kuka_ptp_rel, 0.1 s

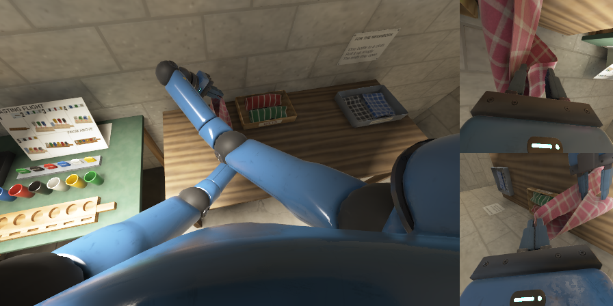R joints -29 51 56 -51 -114 -3, 658 -77 400, 16 -73 -67, -14 65 -74, 6. L joints -43 30 38 -84 -58 106, 648 -57 183, 91 30 -27, -31 95 0, 39. Torso joints 845. Base. Camera 95 -13 932, 47 -9 -88, -19 -98 0

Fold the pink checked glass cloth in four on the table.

R: GRIP(4.3)
